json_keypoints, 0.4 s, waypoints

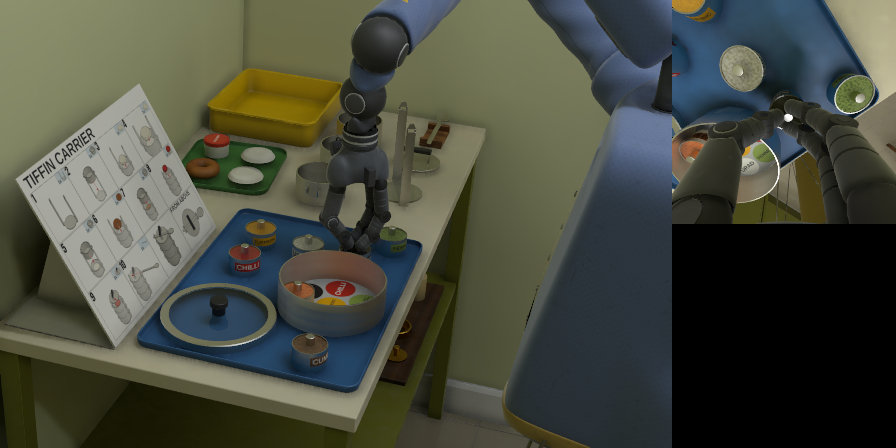R 557 -104 68, -1 0 -100, -54 -84 0, 0, tips 0 -11 177, 15 10 178, -15 9 178. Camera -228 1413 1011, 42 -77 -47, -86 -50 6
{"arm": {"points": [557.9, -104.2, 187.9, 562.5, -96.0, 67.9, 551.8, -112.9, 68.0], "thumb": [0.0, -11.2, 176.5], "index": [15.2, 9.6, 178.2], "middle": [-15.2, 8.8, 178.4]}}

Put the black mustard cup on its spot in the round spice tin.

{"arm": {"points": [559.8, -94.3, 244.4, 564.6, -86.2, 124.3, 553.8, -103.0, 124.4], "thumb": [0.0, -8.1, 175.4], "index": [15.2, 6.9, 177.3], "middle": [-15.2, 6.1, 177.4]}}
